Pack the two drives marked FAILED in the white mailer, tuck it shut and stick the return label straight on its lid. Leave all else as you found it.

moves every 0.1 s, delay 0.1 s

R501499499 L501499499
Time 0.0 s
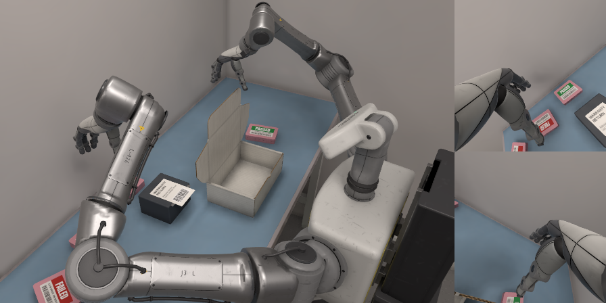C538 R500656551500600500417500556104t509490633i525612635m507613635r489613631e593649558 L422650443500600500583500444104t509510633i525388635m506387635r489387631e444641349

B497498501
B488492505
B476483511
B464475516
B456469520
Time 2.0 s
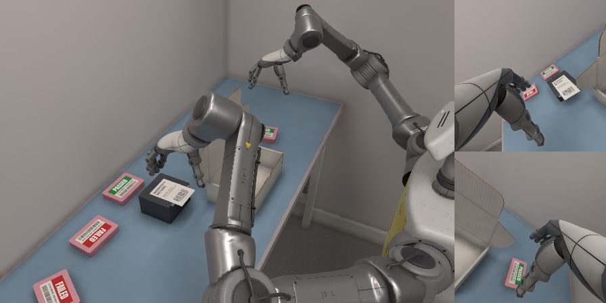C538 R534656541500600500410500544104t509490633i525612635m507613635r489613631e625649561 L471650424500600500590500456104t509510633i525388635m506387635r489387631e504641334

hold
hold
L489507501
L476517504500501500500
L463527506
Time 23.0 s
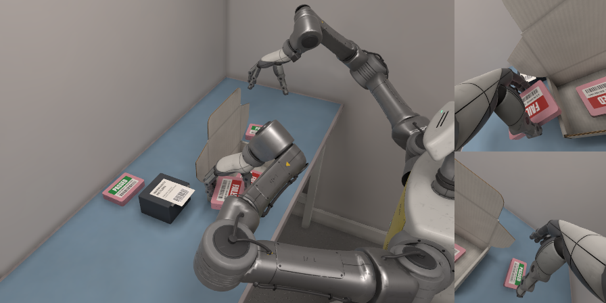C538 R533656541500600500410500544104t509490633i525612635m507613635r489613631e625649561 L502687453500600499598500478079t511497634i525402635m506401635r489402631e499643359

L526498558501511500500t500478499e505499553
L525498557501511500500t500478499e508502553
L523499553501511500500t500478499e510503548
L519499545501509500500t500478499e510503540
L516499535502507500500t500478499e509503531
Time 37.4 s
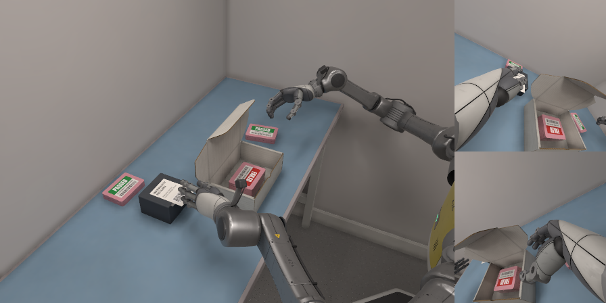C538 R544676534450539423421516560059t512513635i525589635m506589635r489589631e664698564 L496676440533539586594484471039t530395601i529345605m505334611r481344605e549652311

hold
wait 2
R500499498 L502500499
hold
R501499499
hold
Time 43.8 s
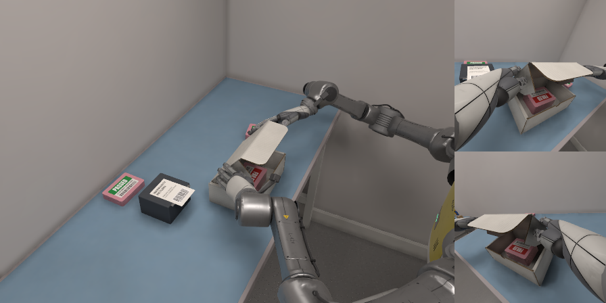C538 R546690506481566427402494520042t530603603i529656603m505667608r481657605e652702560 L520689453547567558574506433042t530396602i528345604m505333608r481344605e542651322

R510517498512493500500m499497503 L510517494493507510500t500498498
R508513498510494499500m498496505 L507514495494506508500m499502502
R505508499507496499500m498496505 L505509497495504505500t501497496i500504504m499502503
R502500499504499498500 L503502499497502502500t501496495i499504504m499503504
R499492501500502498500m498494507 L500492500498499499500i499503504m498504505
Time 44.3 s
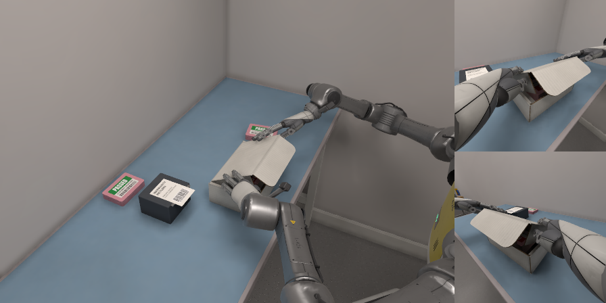C538 R550697507485578440401489510043t530603602i529654605m506669605r481657605e655700561 L522697450539579547567510427043t530398603i530346606m505331605r481344605e543652322

R499483504498505496500t501503497i500498503m497493508 L497483499498495496500m498504506
R501475508497509495500m497493508 L495475495497490494500t501496496i498503503m498504506
R508470511498513494500t501503497 L495471488496487495500t501496496i498501501m499506507
R518469514500516492500i499501498m500500501 L498470478494485496500m501502502
R525472516503516491500t500499501i499502497m501503496 L501472471492484498500t500501501i499499498m501499498
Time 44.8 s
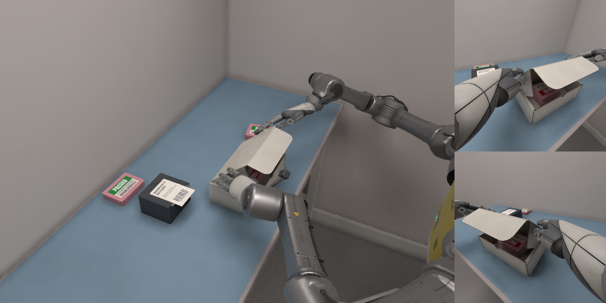C538 R551688510483578440403496522035t531606600i529652608m503662614r481657605e655692563 L519688448538578549576504436035t531393599i529348608m503336612r481344605e545647320

R527476515504514492500m502503496 L504476469491486499500t499502503i500498497e516480485
R523483511504510494500 L504483475492490500500e513484489
R512491506i500501499 L503492486496495500500m500499499
R504498502501501499500 Lt500501501
Lt500501500
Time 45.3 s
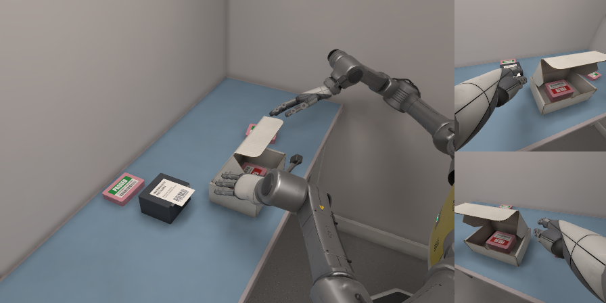C538 R561678517480583448410505543039t530605601i529655605m505665610r481657605e663677567 L521678435529583547588495453039t530395601i528346605m504335610r481344605e552639313

Lt500501500
Lt500501501i500500501
Lt496516516i499508509m501505505r500501501
Lt489550533i498523521m501520516r502509509
Lt483586532i497532524m502538522r505517515
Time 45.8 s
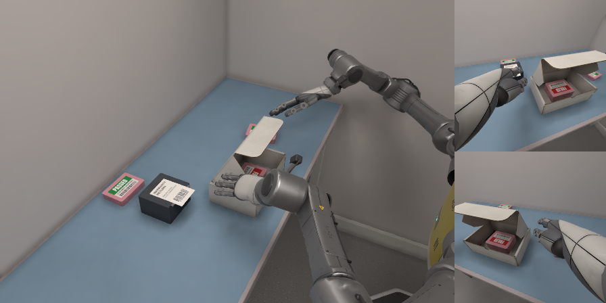C538 R561678517480583448410505542039t530605601i529655604m505665610r481657605e663677567 L520678435530583547588495453042t529400606i528347608m505336611r481344606e552639313

Lt483594514i498530518m501541517r506529520
Li498521510m501526509r505533516
Li499510504m500515502
Lt499510497r501511503
hold
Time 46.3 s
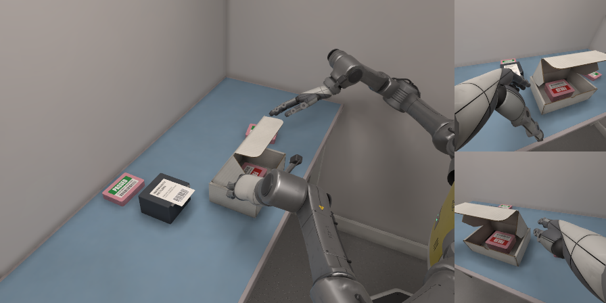C538 R561678517480583448410505542039t530605601i529655604m505665610r481657605e663677567 L520678435530583547588495453104t509507634i525387634m506384635r488384630e552639313

Rt500499502i500499502
Rt496483516i499491510m500495505r500498502 Lt500501500
Rt489449532i498481518m501482515r502491509
Rt483414532i497466525m501471519r505481515
Rt483407514i497468519m501465516r506468521
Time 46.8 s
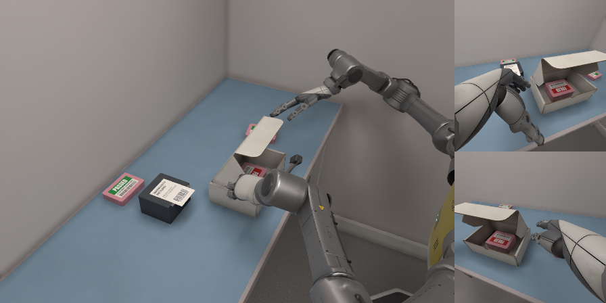C538 R561678517480583448410505542051t525585619i528645615m505658618r482653609e663677567 L520678435530583547588495453104t509510633i525388635m506387635r488386631e552639313

Ri498479511m501468510r505474514
Rt495468495i499491504m501479505r502483507
Rr501489503
Rm500497500
R496495500503500499500t501504501i500497501m500496500r500493502 L499499499498502502500t501495501i500505501m500504501r500504500
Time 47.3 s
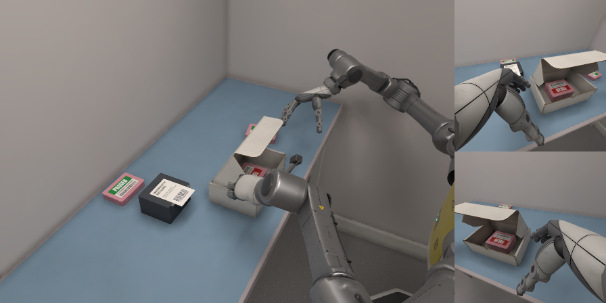C538 R561678517480583448410505542104t509491633i525613635m507614636r488617630e663677567 L520678435530583547588495453104t509510633i525388635m506387635r488386631e552639313

R486485500509501497500t501508501i500494501m500493500r500492501 L497500499495506506500t501491501i500508501m500508501r500507500
R475474500515501495500t502510500i500491500m500491500r500490500 L494502498491511510500t502490500i500510500m500510500r500510500
R465465500522502494500t502510500i500492499m500490500r500490500 L492504497487516515500t502490500i500509500m500510500r500510500
R459460500526502493500t501509500m500490500r500490500 L490504496485520518500t502490500i500509500m500510500r500510500
R457459497527502493500t501509500i501496499m500490500r500490500 L490505496484522519500t502490500i500510500m500511500r500510500
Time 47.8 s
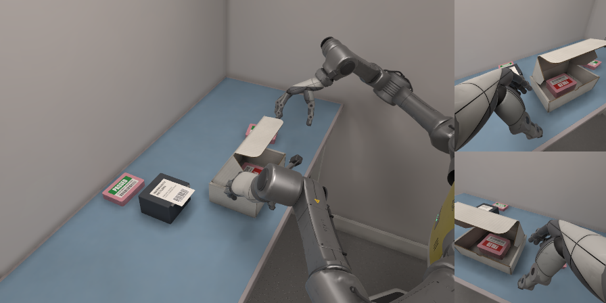C538 R552670519485592465410502544084t511502634i524601636m507603635r489603631e648666564 L518679434524592532581500441083t511498634i524400636m506399635r488398631e550638316

R458463491524502494500t502510500i501493500m500489500r500490500 L489505496483522520500t502490500i500510500m500511500r500510500
R462472481519501496500t501503500i500490500m500495500r500495500 L489504497483523520500t502490500i500510500m500511500r500511500
R466482472513501497500t500503500i500494500m500495500r500495500 L488504496482524519500t501496500i500505500m500502500r500507500e492494518
R471492463508500499500t500503500i500495500m500496500r500496500e460487467 L487503496482525517500t500496500m500501500r500506500e493493518
R475499459504500500500t500502500i500499500m500499500 L487502497482525517500t500502500i500501500m500501500r500500501
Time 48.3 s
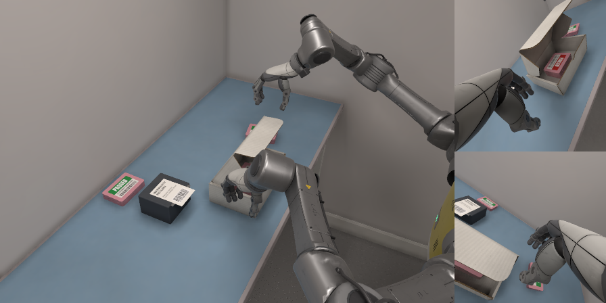C538 R532654513494600500411495546062t512512634i525590635m507590636r489590631e621643546 L510683431497600497550499414053t513484634i524415636m506414636r489414631e546636324

R477505458t500510499i499493500m500497499 L487503497482526516500t500498500i500504500m500505500r500503500
R480508460t500501500i500498500m500499500 L487502497481526515500t500499500i500501500m500501500
R485513466 L486502497481526514500t501490499i500505499m500502499
R490517473 L486501499481526514500t500499500i500502500m500502500r500501500
R495521481 L485501500481527513500t500498500i500503500
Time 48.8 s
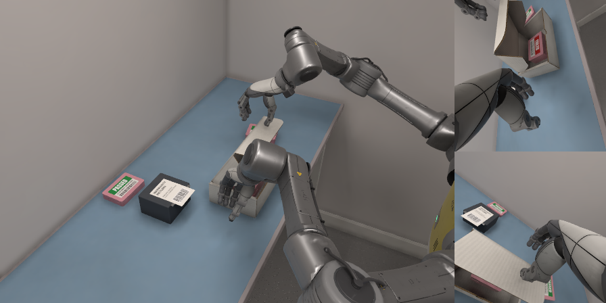C538 R520657493495600504411494546053t513517634i525586635m507587635r489587631e607641532 L501684428464590474510476403047t514480634i524418636m506416635r489418631e543634332

R500523487500500502500 L486500501481528512500t500502500i500499500e495496518
R505525491 L486500502481528511500
R508526494501500504500e500520507 L486500504482528511500
R509526495503500506500 L486502507483529510500
R510526496505500508500 L487502511484530509500
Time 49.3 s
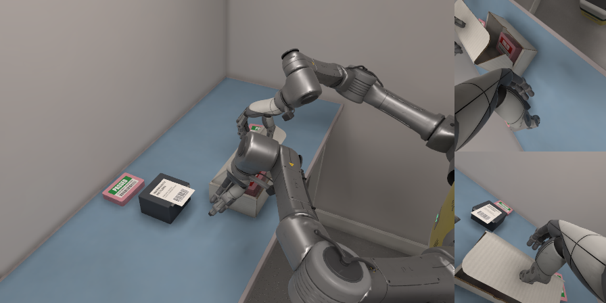C538 R520669485492600504411491546057t512513634i525587635m507587636r489587631e605648532 L492684428434570473473444421045t514480634i524419635m506418635r489418631e540633340

R510526496506500510500 L487501514484530509500
R509525497506500512500t501504500 L487501515485530509500
R508523497506500513500t501505500 L488503517485531508500e495501518
R507521497507500513500t501506500 L489504518486531508500e496501518
R507520497507500512500t501507500 L490504521486531508500
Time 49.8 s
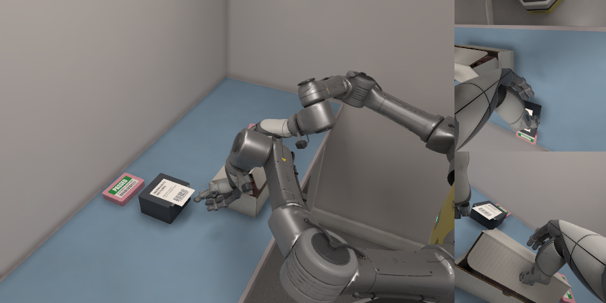C538 R524681483474596513415470544059t512511634i525587635m507587636r489587631e608654537 L484685435416554497451422462045t514480634i524419635m506418635r489418631e538634348

R508519497506500510500t501508500 L490505522487531507500
R508516497503500506500t501508499 L491505522487530507500
R508514497 L493505520489528506500
R507510497500501500500 L494504517491523505500
R506507497499501498500 L496503513493517504500
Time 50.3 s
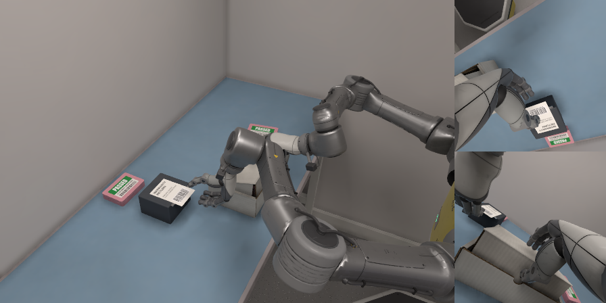C538 R527690482461590520420456541054t513516633i525587635m507587636r489587631e608659539 L478688448417547531453412508045t514480634i524419635m506418635r489418631e535636356

hold
Rt500499501 L501499501499503501500
Rt499496501
Ri500499500
R501500500499499499500t499495500i500501500m500500499r500502500 L501501500t500498501i500502500m500503500r500502500
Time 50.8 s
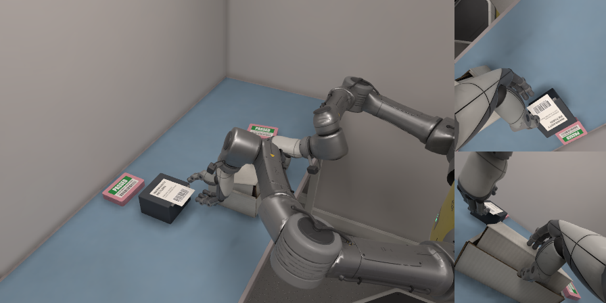C538 R529692481463591520420458542054t513518634i525587635m507588636r489587631e608660538 L477689451422547540458412521045t514480634i524419635m506418635r489418631e535637358

R502500500498499497500i500503500m500502499r500503500 L500505501t501495501i500506500m500507500r500506500
R503500499497500494500 L500509501t501492500i500509500m500509500r500509500
R503501499496500491500e498505499 L499513500t502490500i500510500m500505500r500510500e498505504
R503502498494499490500t500499500 L498515500500499501500t501496500i500505500m500505500r500505500
R503503498493499489500m500498501 L497515501t501497500i500504500m500505500r500503500
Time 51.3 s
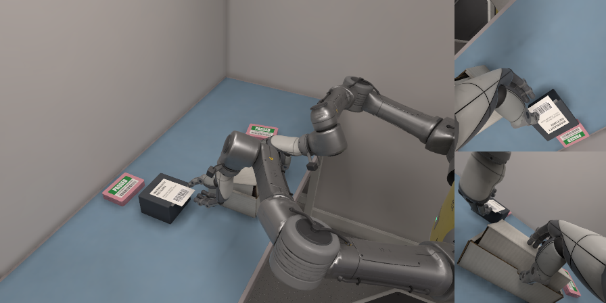C538 R530692481469594516416465543062t512513634i525591635m507592635r489590631e608660538 L476692451421547540458412521029t515472634i524428635m506427635r489427631e534638358

R503503499494499488500m500497501 L497513502i500501500m500501500
R503503499494500488500i500499500 L496509502t501492498i500505499m500502499
R503504499494500489500m500495500 L495505503t500499500i500501500m501501500
R503505499494500490500m500495500 L494503504t500498500i500502500m500502500
R502506500495500491500m500495499 L494501504t499503501i500498500m500500501
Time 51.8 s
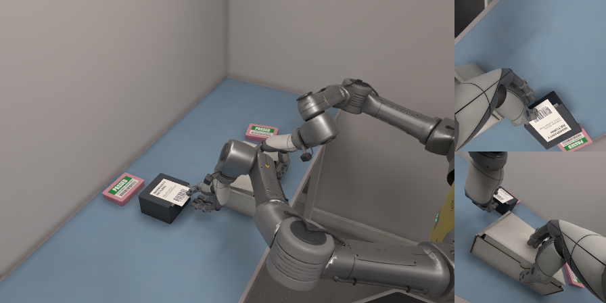C538 R531694479489599506411487544063t512512634i525590635m506592636r489590631e607661538 L474699452421546539458411521017t516465633i524433635m506431635r489430631e533641360

R502506500496500493500 L494501504t500501500m500499500
R502505500498500496500 L494500503t500501500m501500500
R501502500499500498500 L495500503
R501500500499500498500 L497499502
R501495501i500498500m500501501 Lm499500500
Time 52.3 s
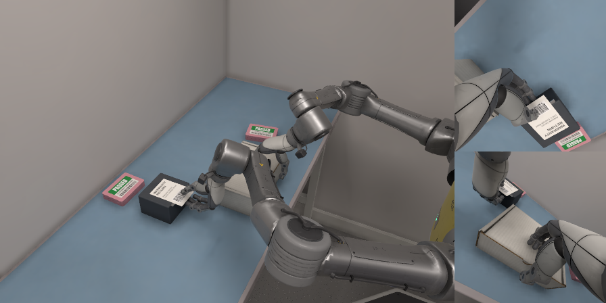C538 R532696479499600501410499545061t512512634i525591635m506587635r489590631e606662537 L470699454421546540458411521020t516468634i524431635m507431635r489430631e533643363

R503489503
R504480506m500502500
R506476508
R506476509
R505482509
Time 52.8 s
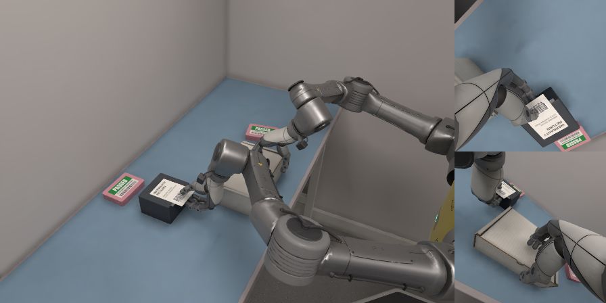C538 R533690481500600500410500544061t512512634i525589635m506589635r489590631e608659538 L470700454421546540458411521020t516468634i524431635m506431636r489430631e532643363

R504490505
hold
L501499500
hold
R499499505499500499500t500503500i500497500m500497500r500497500 Lt500498501i500501501m500503500r500502500
R495498518496500496500t501506500i500493500m500494500r500494500 L501498500t501496501i500503501m500505500r500505500
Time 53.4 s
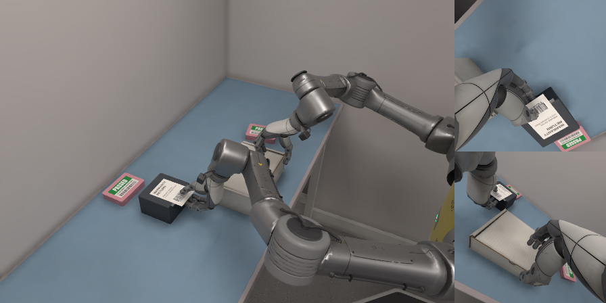C538 R534685483500600500410500545061t512512634i525589635m506589635r489590631e609656539 L470700454421546540458411521020t516468634i524431635m506431636r489430631e532643363

R491496532493501493500t501509500i500491500m500491500r500491500e507509508 Lt501495500i500505500m500505500
R488496545491501490500t502510500i500490500m500490500r500490500e507510508 L500497501t501494500i500507500m500506500r500505500
R486496551489501489500t502510500i500490500m500490500r500489500 L500496501t501494500i500506500m500505500r500505500
R485495554489501488500t502510500i500489500m500490500r500489500 L500496501t501495500i500506500m500506500r500505500
R486495551489501489500t501509500i500489500m500489500r500489500 L500496500t501495500i500507500m500506500r500505500
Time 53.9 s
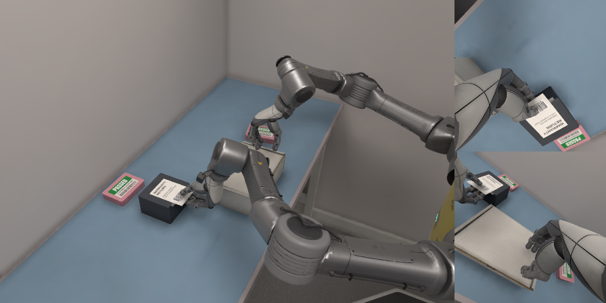C538 R529684500514598488412518544036t514524634i525576635m506577635r489577632e612658542 L469699455421546540458411521005t517460635i525438636m506439636r489437631e532642363

R488496543491501491500t501509500i500495500m500495500r500495500 L500495500t500498499i500503499m500501499r500505500
R492497531494501494500t500503500i500496500m500495500r500496500 L500493499t501494498i499504498m500501499r500507500
R497498515498501497500t500503500 L500490500499500499500t501489496i499506497m500503498
R500498503m500499500r500498500 L500484500t502484494i499506496m500504498
Rt500507498i499496499m500498499 L500475500t502484495
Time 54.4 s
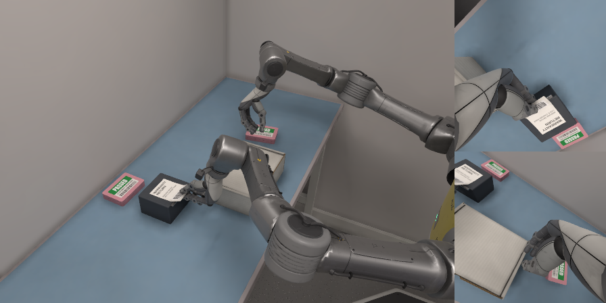C538 R524682519529592473417538542015t516534634i525565635m506566635r489566632e610656540 L469696455421547539458412521000t517458635i524445636m506444635r489447631e533641364

Rt500501500i500499500m500499500 L500467500t501485495i499507496m500504498r500501500
R502499499500500500500t500502500i500499500m500499500 L500462501t501487496m500505498
Rt499497501i500502500 L503464503t501488496i498510497m500506498r500501500e506484508
Rt500499500i500501500 L510468507t501488496
L520474512t501487495m499506497
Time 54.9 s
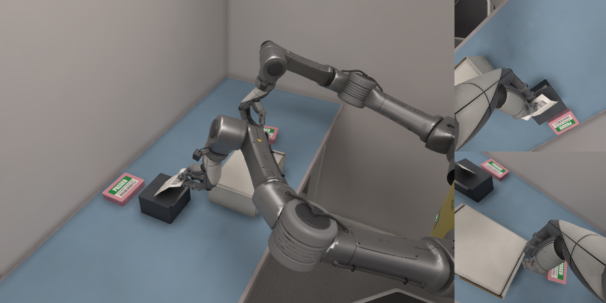C538 R524682518529592474417537542010t516537634i525564635m506564635r489565632e610656540 L469681456421548539458412521000t518455634i525444636m507443635r489448631e535634366

R501499500 L532484518t501487495i498508496
L543493523t501487495
L552499528t501486495e505491518
L556502530t501487496e505492521
L558504530t501487496e506492525
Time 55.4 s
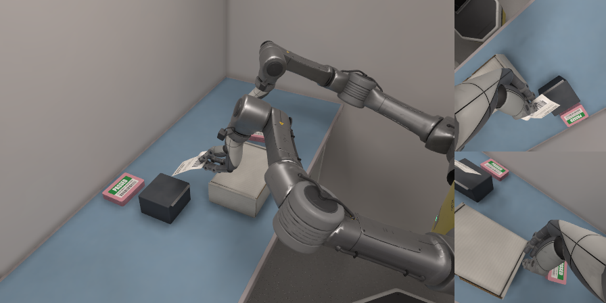C538 R524682518529592474417538542012t516536634i525564635m506564635r489565632e610656540 L486674466421547539458412521000t518455634i525444635m506444635r489449631e538628371

L557505530t501487495
L554504529500501500500t501487495m500506497
L549504526t501487495
L541503521t501487496
L531502515t501487496
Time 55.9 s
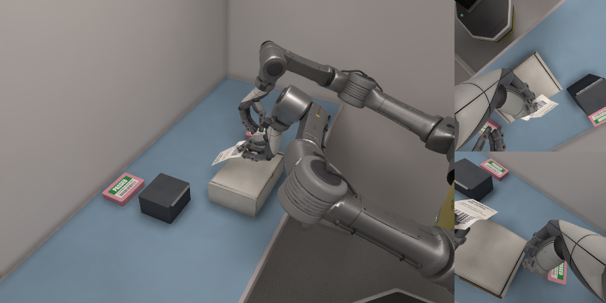C538 R524682519529592474417538542012t516536634i525564635m506564635r489565632e610656540 L513676482421547539458412522000t518455634i525444635m506443635r489449631e541624385

L516500507t501487495
Lt501487495
Lt501488495
Lt501488496
Lt501487496
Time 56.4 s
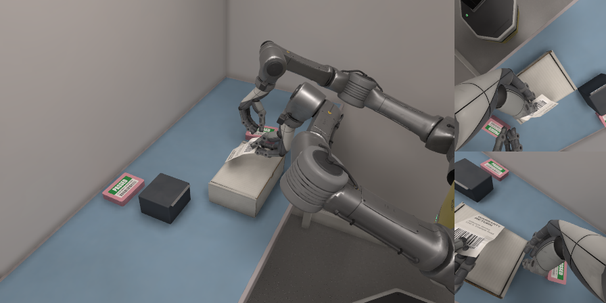C538 R524682519529592474417537542012t516536634i525564635m506564635r489565632e610656540 L521677486421547540458412522000t518455634i525444635m506443635r489449631e542624390

Lt501487496i498508497
Lt501487495
L500499498t501487495m500507496
Lt501488495
Lt501488496
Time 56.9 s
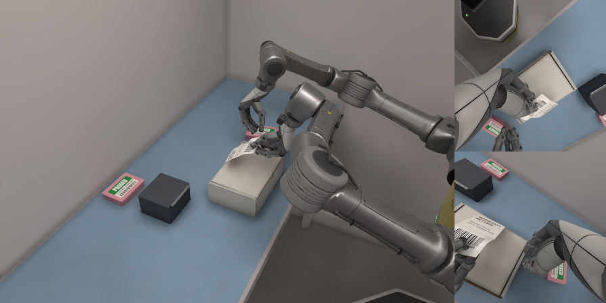C538 R524682519529592474417537542012t516536634i525564635m506564635r489565632e610656540 L521677486421547540458412522000t518455634i525443636m507444635r489449631e542624389

Lt501487496m499506497
Lt501487496
R501499497 L502504498500501500500t501487495e500500500
R500499495 L505509496500502500500t501487495e498503498
R497500490 L507514494500503500500t501488495m499507497e496507497
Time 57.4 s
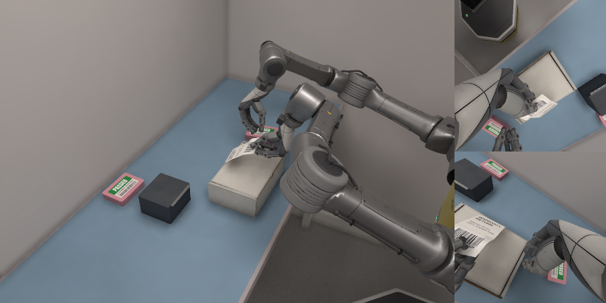C538 R524682518529592474417537542012t516536634i525564635m506564635r489565632e610656540 L521678486422547540458412522000t518455634i525443636m507444635r489449631e542623389

R494501484 L508517494500504500500t501488496
R489503475 L507517494t501487496
R484505468 L507515495500502501500t501487496
R482507465 L507513495t501487495
R482508465 L507511496500501500500t501487495
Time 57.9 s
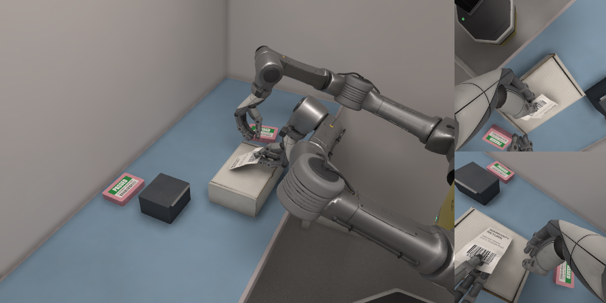C538 R520684509529592474417538542012t516536634i525564635m506564635r489565632e605656534 L524686484423547544460412524000t518456635i525443636m506444635r489449631e540626387

R484511468 L505509497t501487495
R485512470 L504507498t501487495
R488513476 L502504499t501487495m500507496
R492512482 L502501499t501487495
R496511488 Lt501487495
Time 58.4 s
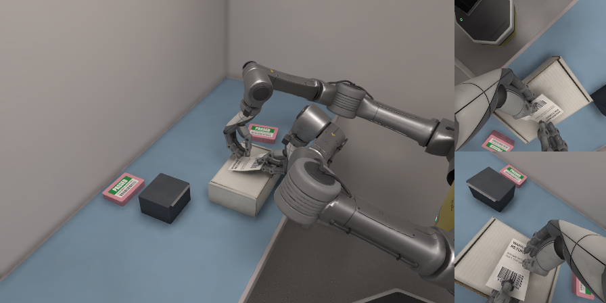C538 R511690493529592474417538542012t516536634i525564635m506564635r489565632e597658524 L527690483424547544460412524000t518456634i525443636m507444635r489449631e539629387

R498510492 Lt501487495
R498509494 Lt501487495
R499507495 Lt501487495
R500504497 Lt501487495
Ri500502501m500503502 Lt501487495
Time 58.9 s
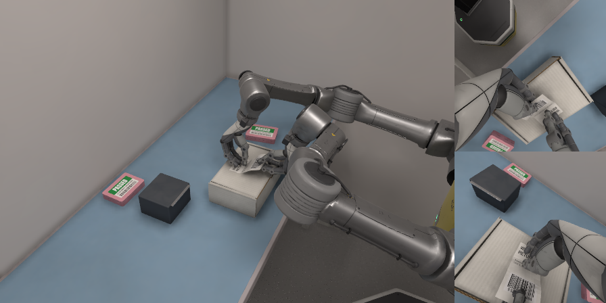C538 R509695489529592474417537542010t516536634i525563635m506563634r489565631e595660521 L527690483424547544460412524000t518456634i525444635m507444635r489449631e539629387

Lt501487495
Rm500504502 Lt501487495i498507497
Ri501504501m500505502 Lt501489497i499506498m499506497
Lt500495499i500503499m499502499
Ri501505501m501506502 Lt500500499i501500500m500499500
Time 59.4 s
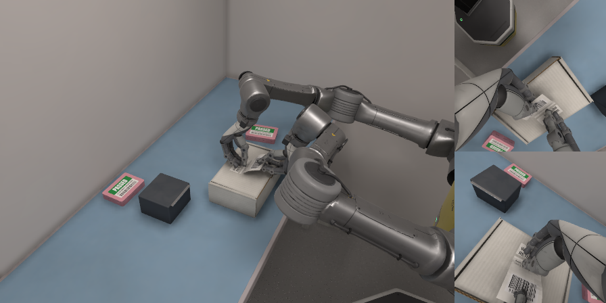C538 R509695489528592474417537542009t516536634i524562635m506562634r489565631e595660521 L527690483424547544460412524000t517456634i525444635m507444635r489449631e539629387

Lt500501500i500499500r500499500
Rm501507503 Lr500498500
Ri501505502r500501500 Lt500501500i499499500m500499500r500498500
Rm501507503 Lt500502500i499498500m500497500r500497500
Ri501506502m501508504 Lt499506499i500493499m500492500r500493500
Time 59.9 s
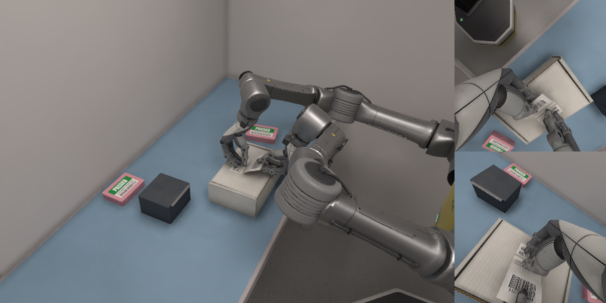C538 R509695489528592474417537542010t516536634i525563635m507563634r489565631e595660521 L527690483424547544460412524000t517458634i525442636m507443635r489447631e539629387

Rm500508503 Lt499506500m500490500r500489500
Lt499504500m500491500r500492500
Rm500508503r500499500 L500500499i500498500r500494500
Ri501507501m500509503 L501500499m499501500
Ri501507502 L503499498m499503501
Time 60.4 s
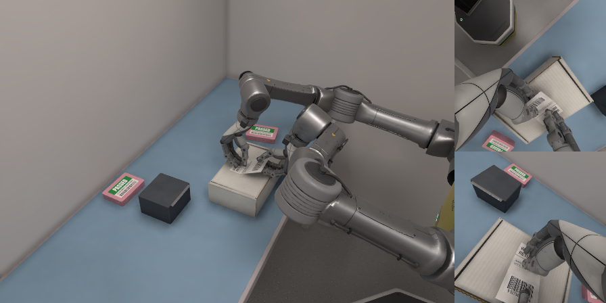C538 R509695489528592474417537542011t516536634i525563635m506563635r489566631e595660521 L527690483424547544460412524015t516464634i525435635m507432635r489436631e539629387

L504499497
Rm501509504 L505499497i499501500
Rm501509504 L506498497i499502500
Rm501510504 L507498496m501502499
Ri501507502 L509498496i500503499
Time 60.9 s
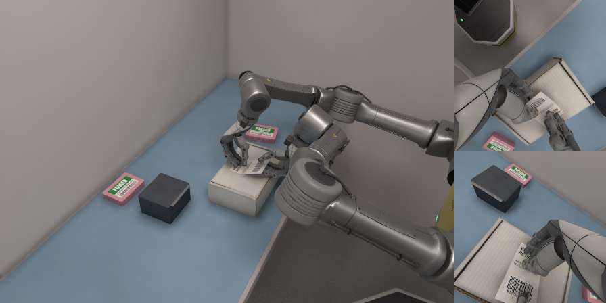C538 R509694489528592474417537542011t516536634i525564635m506564635r489565631e595660521 L528691482423547544460412524015t516464634i525433636m506433636r489434631e539629387

L510497495i500503499
Ri501507501 L508497496
Ri501507501 Li500502500
Lm499500500
hold
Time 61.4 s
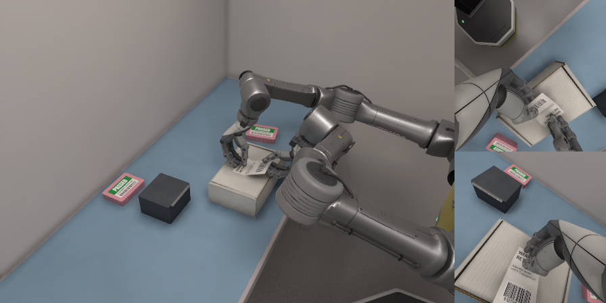C538 R509694489528592474417537542013t516536634i525566636m507565636r489565631e595660521 L531690480423547544460412524013t516464634i525435636m507435635r489434631e539628386

Ri500505501
Ri500504501m500508503
hold
Li500500499
Ri501503501
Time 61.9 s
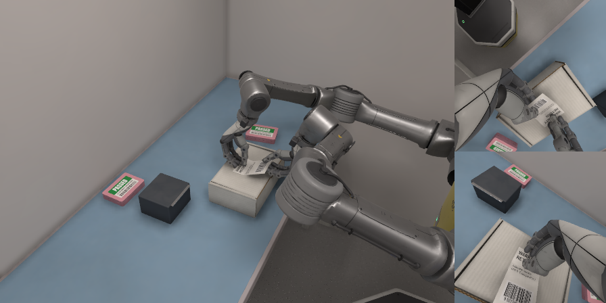C538 R509694489528593474417537542013t516536634i525566636m507565636r489565631e595660521 L531690481424547544460412524012t516464634i525436636m506435635r489434631e539628386

L501500500i500499499
Rm500508503
Ri500503501
L501499500i500501500
R502502501i500502501 Lt500498500m500503500r500503500
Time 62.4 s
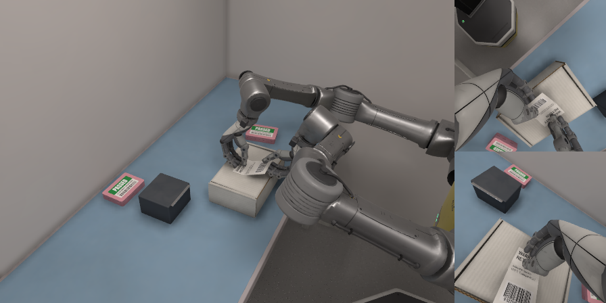C538 R509694489528593474417537542013t516536634i525566636m507565635r489565631e595660521 L531690481424547544460412524013t516464634i525435635m506435635r489434631e539628386

R503497503m500507503 L499500501t501496500i500502501m500505500r500505500
R506492508499500499500 Li500503501m500505500r500505500
R511490518i500499500 Lt501496500i500504500m500505500r500505500
R517491527i500498499m500500499e511504518 Lt501496500i500506500m500505500r500505500
R521496535i500497499m500494498 Li500506500m500504500r500505500
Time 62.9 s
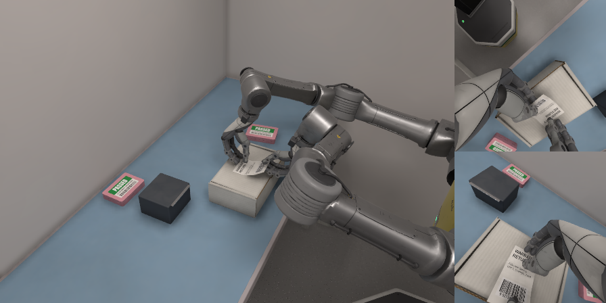C538 R511692492529592474417538542017t516536634i525567637m506572638r489565631e597659524 L531690481424547544460412524004t517460634i525438636m506441635r489440631e539628386

R520502534m500494497 Lt501496501i500506500
R514506524 Lt500498499i500502499m500501499r500504500
R507507512m500498499 L500499500t501493497i499503498m500502498r500504500
R503506504 L498497500t501488495i498506497m500504498
R501504500 L495494501t501487495i498507497
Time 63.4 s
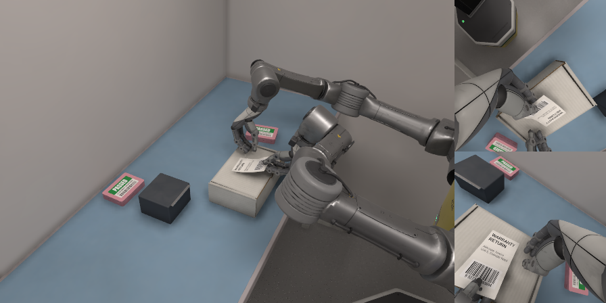C538 R518693506529592473417538542012t516536634i525564636m506565635r489565631e604662534 L531690481424547544460412524000t517457634i525443635m506443635r489447632e539628386

L493492503t501488496m500505498
R501500499 L493491504t501488496i499507497
L493491504t501488496
L494493503t501488496
Lt500488496
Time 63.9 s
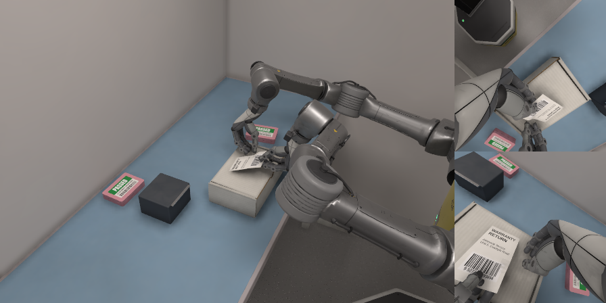C538 R518694506529592473417538542012t516536634i525564636m506564635r489565631e604663535 L527687483424547544460412524000t518456634i525443635m507444635r489448631e540627387

Lt500488496
Rm500501501 L501499499t500489496
Lt500489496
Lt500489496
R501499499 Lt500488496
